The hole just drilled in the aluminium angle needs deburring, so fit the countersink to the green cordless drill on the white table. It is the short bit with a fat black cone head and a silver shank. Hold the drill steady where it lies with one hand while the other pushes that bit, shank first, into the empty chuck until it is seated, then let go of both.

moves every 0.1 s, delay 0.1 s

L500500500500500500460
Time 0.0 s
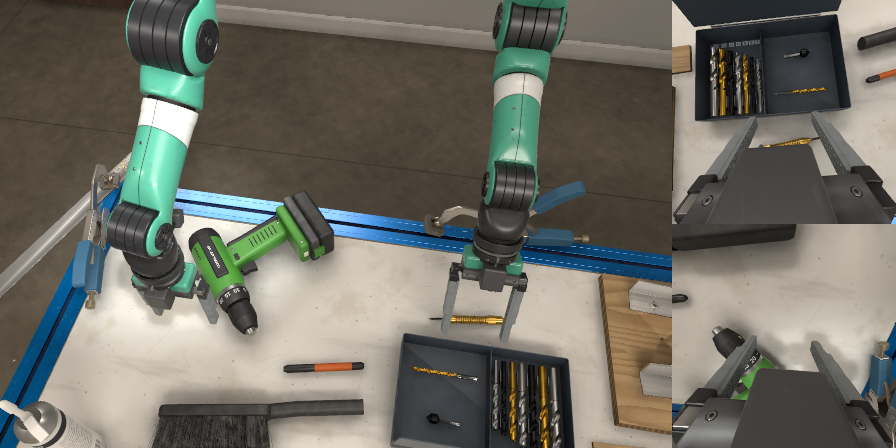C556 R438706342500600500401500516080e452602384 L553705335492588453401500516080e567622417

R499504495495499501500 L502497500499503498460
R498509489488497504500 L504493499498509495460
R497514482479495507500 L509488498496516491468
R497516475472492511500 L512484498495522488500
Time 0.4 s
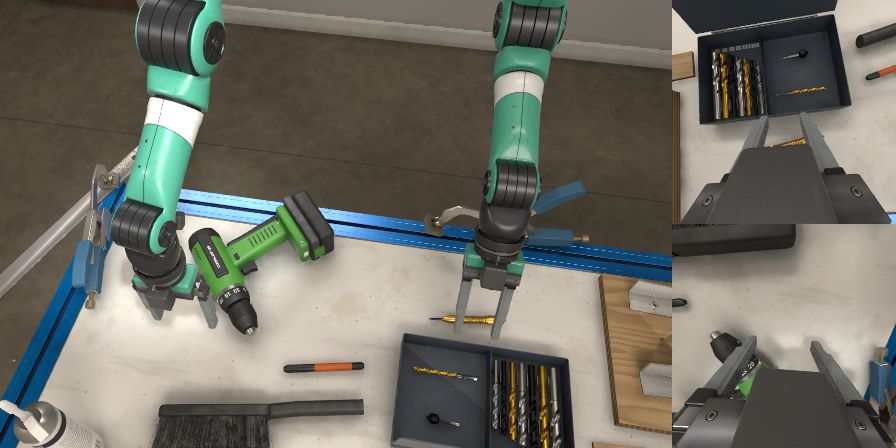C556 R438708340498600492401499514080e453605387 L554704335492587452403504522038e567622418

R499507470469487513500 L514481497494526486500
R504492467471482515500 L515479497493528484500
R510473471480479514500 L515479496493528483500
R515458478491478512500 L514480497493527483500
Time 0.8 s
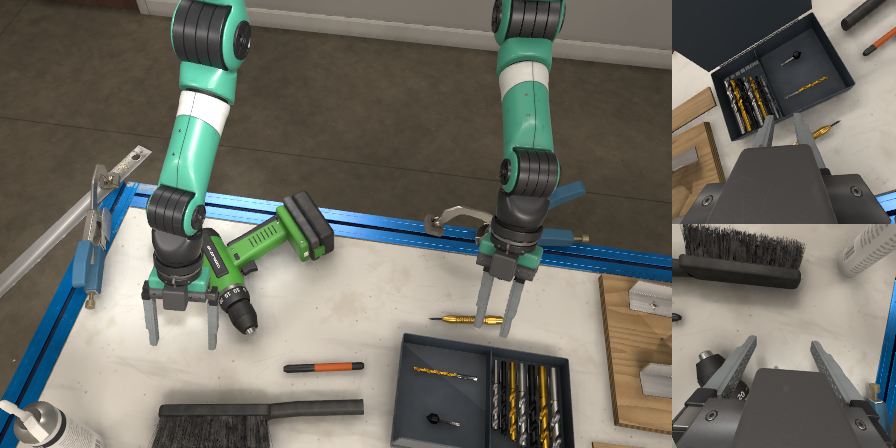C556 R438709330488590458401487500080e458614400 L559697334492585448416522549028e567622422

R516453485498480510500 L512482497494523485500
R514459489499483509500 L510485498495519488500
R510472492499488507500 L507490498496513492500
hold
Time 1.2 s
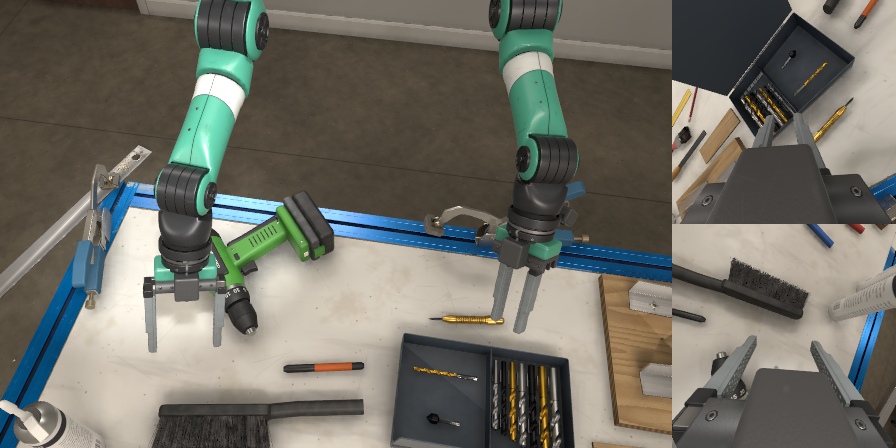C556 R443694325487586451406474478080e463618410 L563691333491583445437539568028e566622425

hold
R500499500
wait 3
B503499494
B509497480
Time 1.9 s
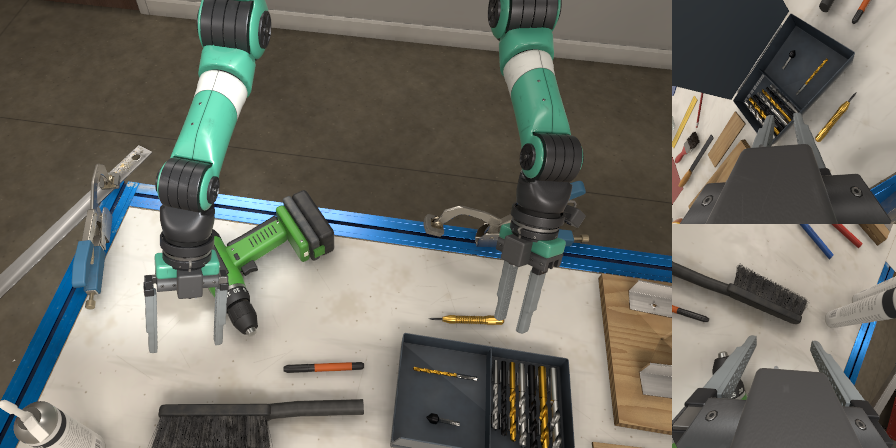C556 R444692324487586450407472475080e464619411 L564690332491582444440541569028e566622425

B518493462
B526490447
B530489438
B529489438
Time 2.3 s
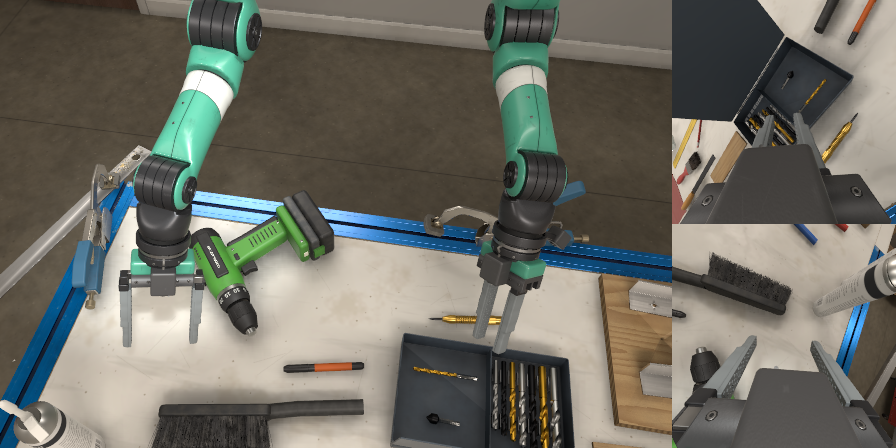C556 R431692326483586452405472484080e459619410 L551690323486582445447541574028e562622415

B525490445
L500500501 B519493460
B510497479
hold
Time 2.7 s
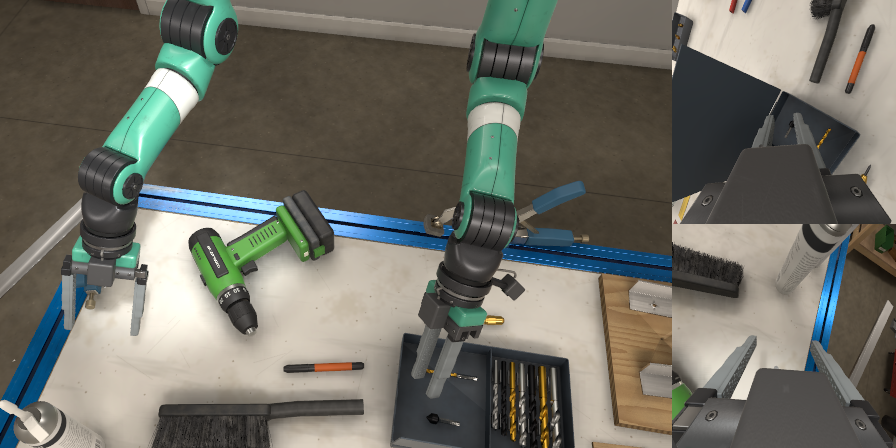C556 R410692330475586455404472499080e451619410 L528690309477582448460541582028e554622398

hold
hold
hold
hold
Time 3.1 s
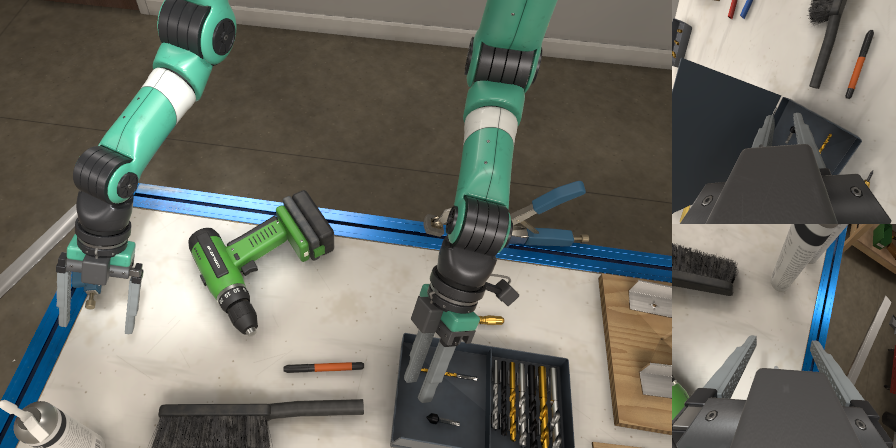C556 R410692331475586455404472500080e451619410 L527690308477582448460541582028e554622397

R510497504498495503500 L501502499500502498500
R520494508496489506500 L503505499500504496500
R530488512496481510500 L505507498500508494500
R532484514497476512500 L507509497500510493500
R530489527500478510500 L507509495500512491500
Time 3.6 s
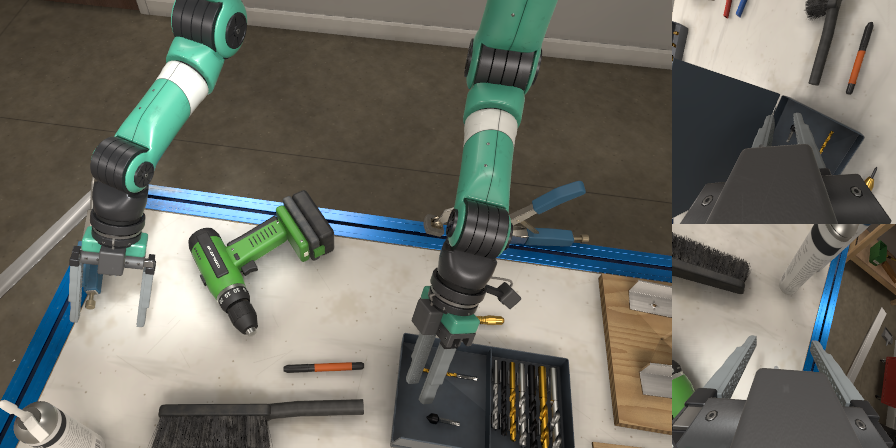C556 R415690333475583450406466491080e455621417 L528692308478583449466542584028e554622396

R528498542504483506500 L509511496500514490500
R525507555506489503500 L509512496501515489500
R523511559507492501500 L510514496501515489500
R521514561507494500500 L510516496502515489500
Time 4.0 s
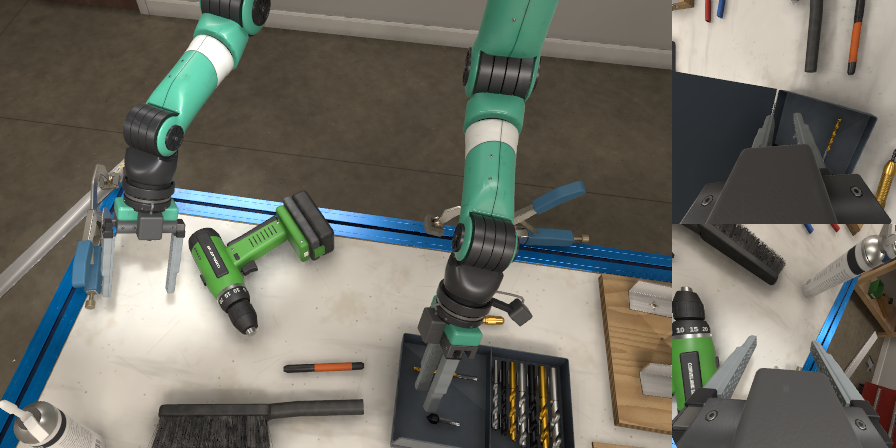C556 R425688346479582447414458470080e462622432 L531695306479586453484545588028e553622392

R520514560508495500500 L510517497503514490500
R520514559508495500500 L508518497503512492500
R519514556507496500500 L507518498503510493500
R516512549506497500500 L506516498503508495500
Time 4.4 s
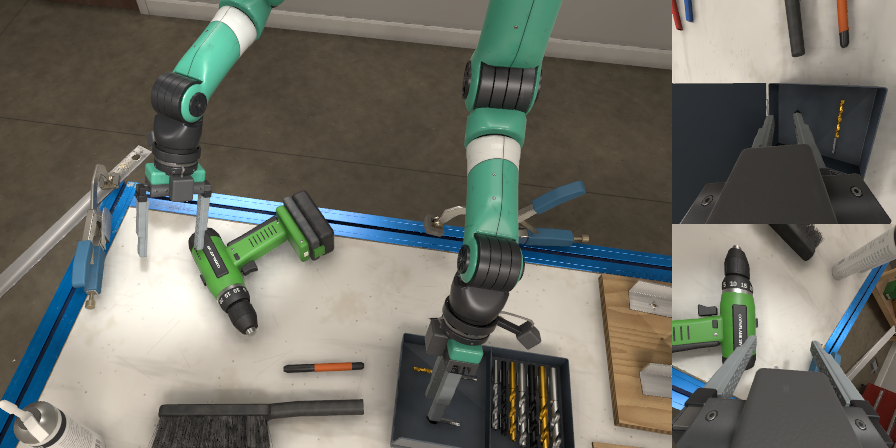C556 R432692367482586453417461460080e470620447 L534701305482589459505543590028e552622386

R512510539505498500500 L505513499503506496500
R507506523 L502508499
R503503511
L500501500
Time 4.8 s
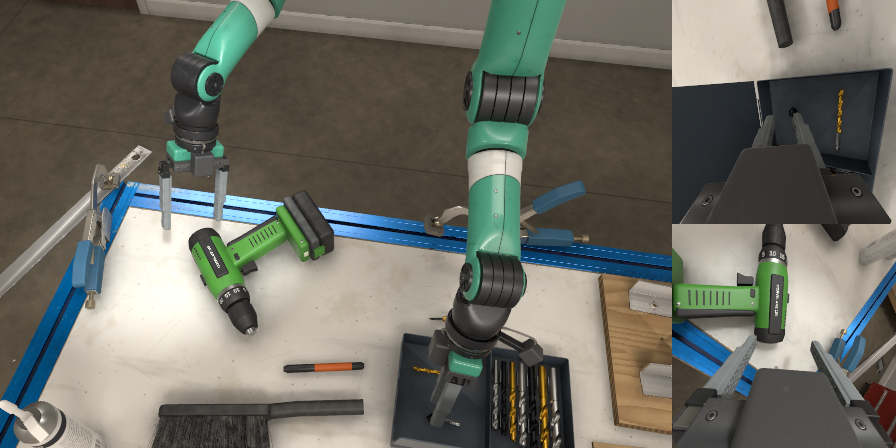C556 R437696382484589458418464455080e477617455 L536706305483591463515539591028e551622381

hold
hold
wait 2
R503508499502499498500 L500505500504500499500
R505516497504499497500 L499511500508500498500
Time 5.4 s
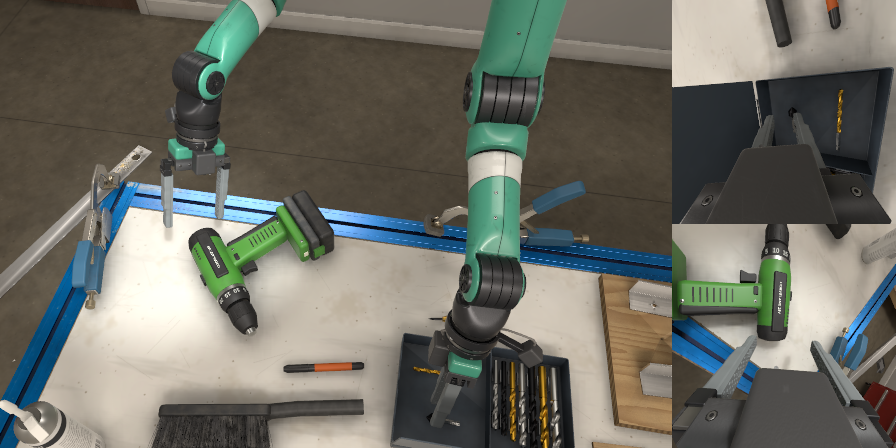C556 R437696382484589458418464455080e477616455 L536707305484592463515539591028e551622381

R507525493506499495500 L499516499513500498500
R507530491507500495500 L499519500515501498500
R506531490507500495500 L500518500516501498500
R504528490506500496500 L500516500514500498500
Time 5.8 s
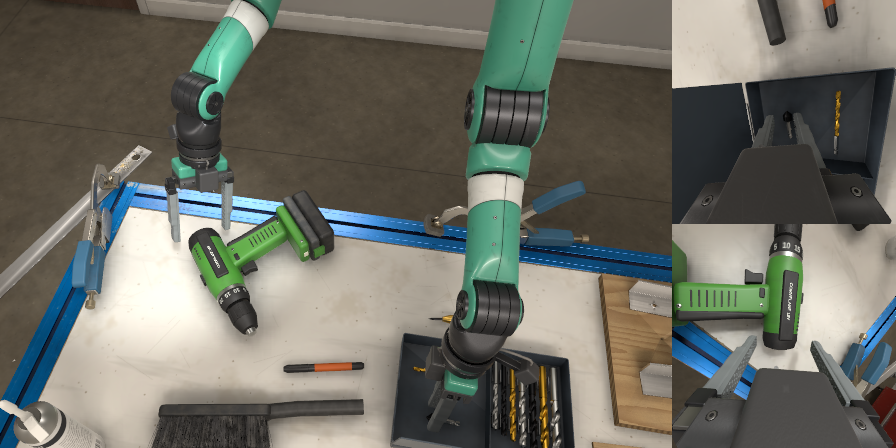C556 R439705380489593465417472452080e472619450 L535712305486596477516525596028e550620371

R502522492505500497500 L500512500512500499500
R501516494 L500509501509500499500
R500509496502500499500
hold
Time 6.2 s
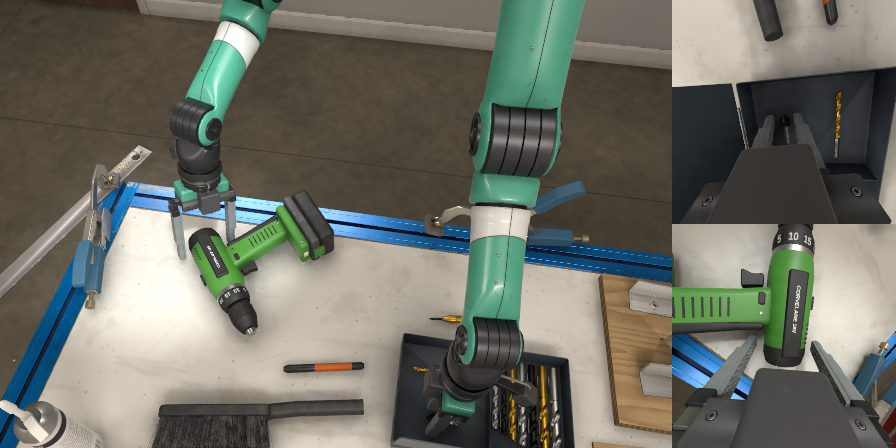C556 R440713377492595470416477451080e467621443 L536716305487599491516511598028e549614356

L500501501501500500500
hold
hold
R500500501500500500460 L500500501500500500472
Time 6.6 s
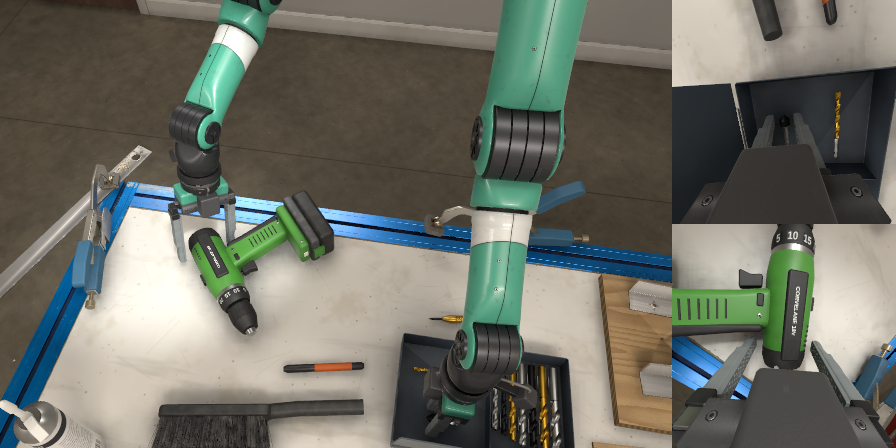C556 R440713377492595470416478450080e467621442 L535717305487599492516510598028e548613353

R500500500500500500460
R500500500500500500460
R500500500500500500460
R500500500500500500490
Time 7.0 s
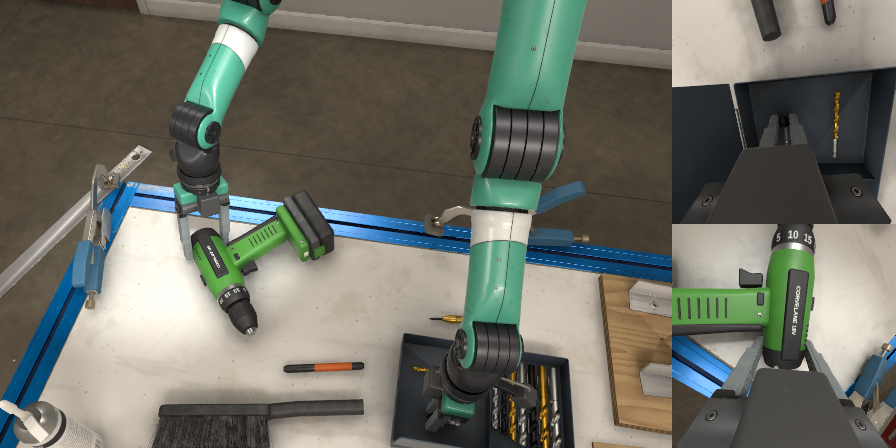C556 R440713377492595470416478450057e467621442 L535717305487599492516510598015e548613353

R500500500500500500490
R500500500500500500490
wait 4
L499494498495499501500
L498487497489499501500
L496481497484498503500
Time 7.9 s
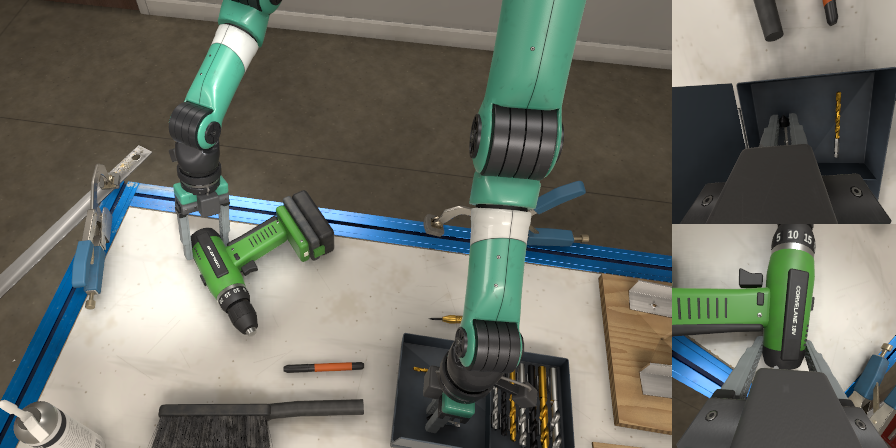C556 R440713377492595470416478450057e467621442 L535716304487598489516513598015e548614354

L489473497477494506500
L480467497473488511500
L466467501474482517500
L454471505480477523500
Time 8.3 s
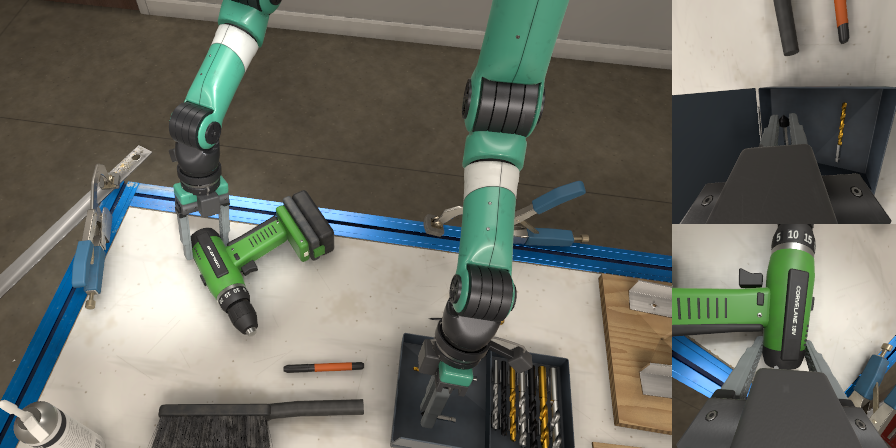C556 R440713377492595470416477450057e467621442 L531707303482591462505539592015e550621377

L445478510489474527500
L440484514497473529500
L437488517504474530500
L437491518509475530500
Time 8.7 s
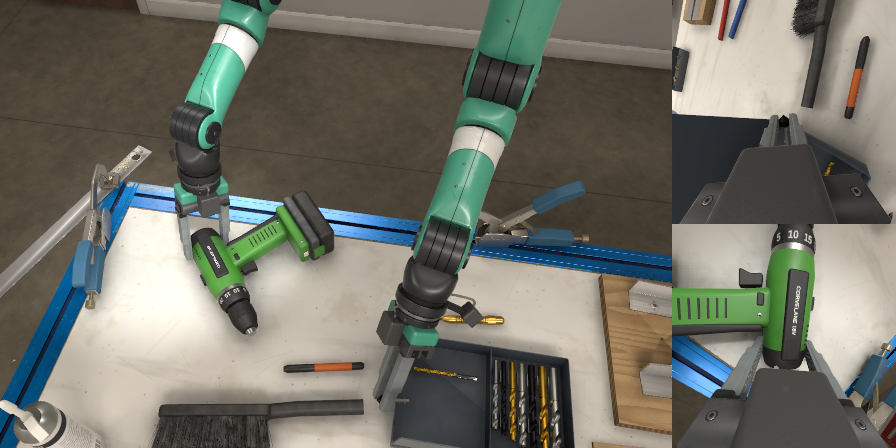C556 R440713377492595470416477450057e467621442 L513699307472578444464546581015e553622390

L439494519514475529500
L441495519518476528500
L445496519521476526500
L449497519522476525500
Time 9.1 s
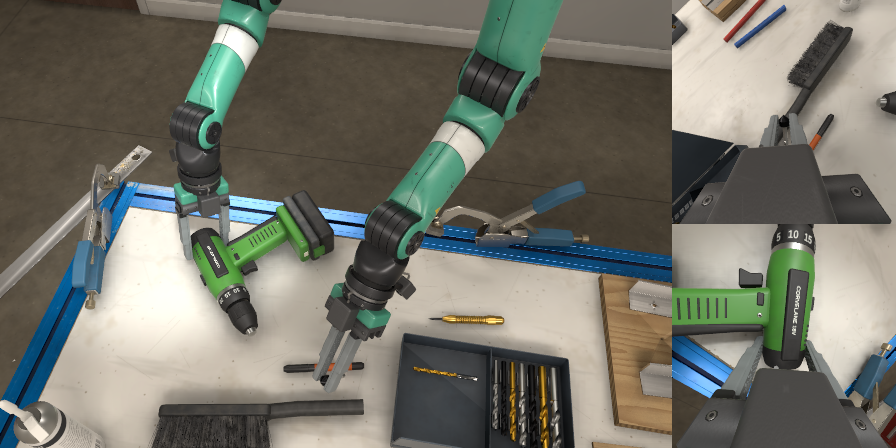C556 R440713377492595470416477450057e467621442 L492697313462575446430515570015e551622388

L453498517524476523500
L457500517525476521500
L462501515527477519500
L468502514528476517500
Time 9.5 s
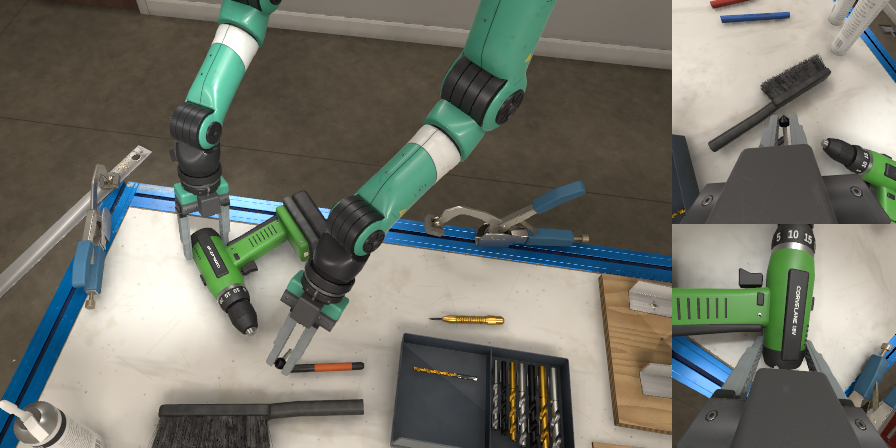C556 R440713377492595470416477450057e467621442 L476696319456578456414477545015e545622383

L474504511528476515500
L480506509528475513500
L487509506529475511500
L495513504529474508500
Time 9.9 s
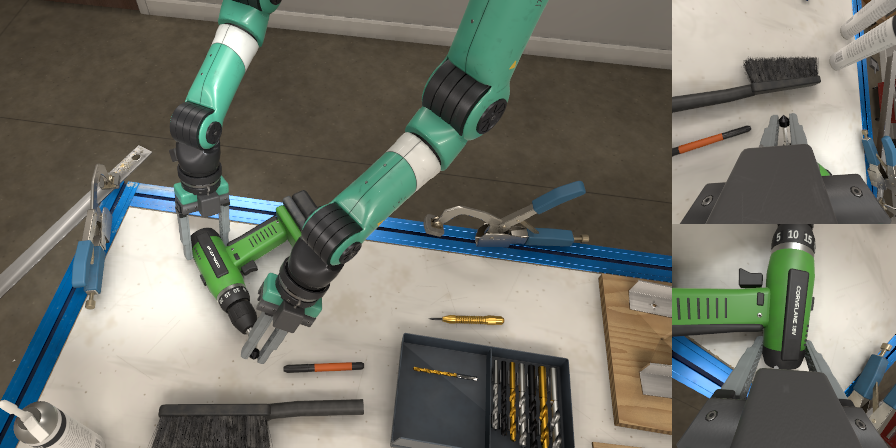C556 R440713377492595470416477451057e467621442 L467698322452582469412452507015e539620378

L504520502528473503500
L511526501525474498500
L513530502518479492500
L512529503510485488500
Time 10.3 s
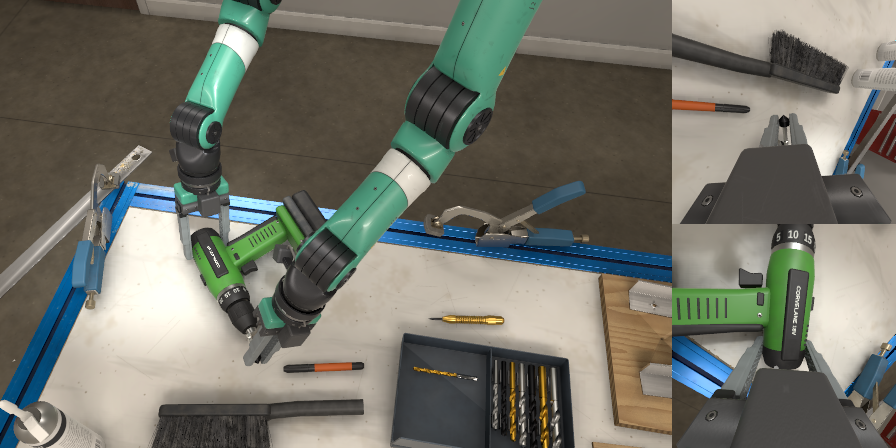C556 R440713377492595470416477451057e467621442 L469705323457589483419454464015e533617370

L508520504504492489500
hold
L502502501500499498500
hold
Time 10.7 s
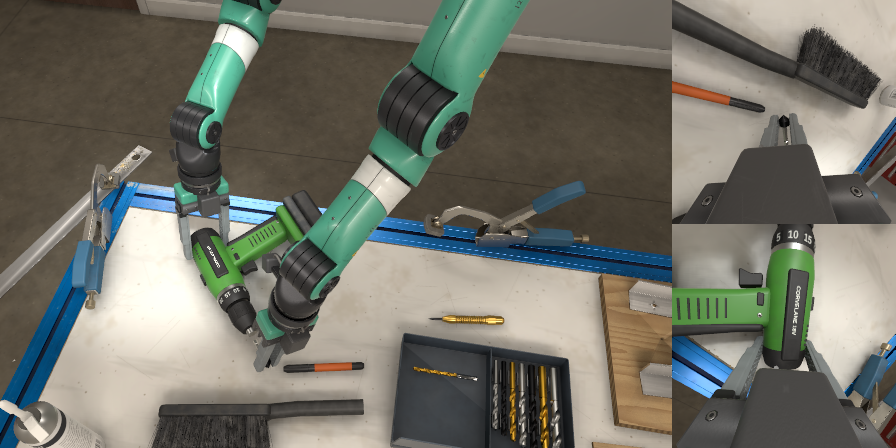C556 R440713377492595470416477450057e467621442 L471711324469594484419465453015e524612364

L500500500
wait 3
L500500501
L500500502
L499500504500499500500
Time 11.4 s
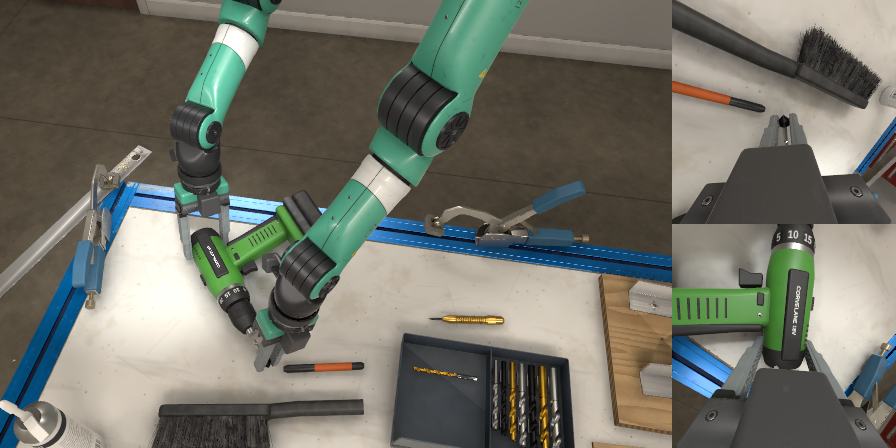C556 R440713377492595470416477450057e467621442 L471711324469594484419465453015e524612364

L499500505
L498500505
L497500506
L497500506
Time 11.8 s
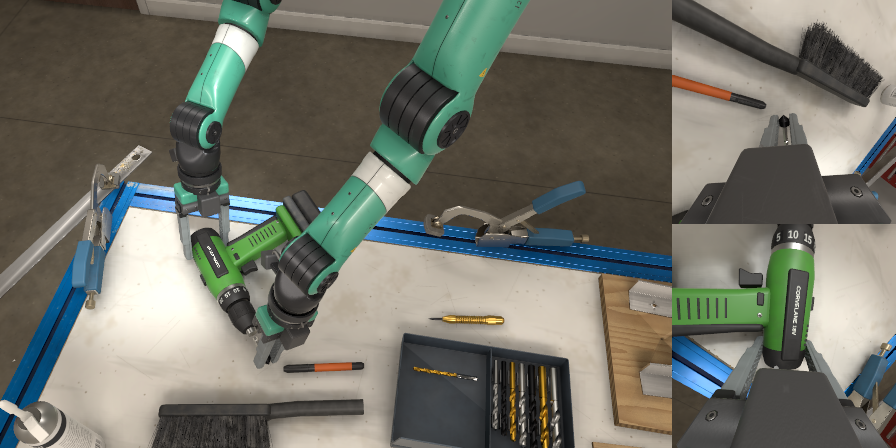C556 R440713377492595470416477450057e467621442 L471711326469594484420465452015e525613365

L497500506
L497500506
L496500506
L496500506
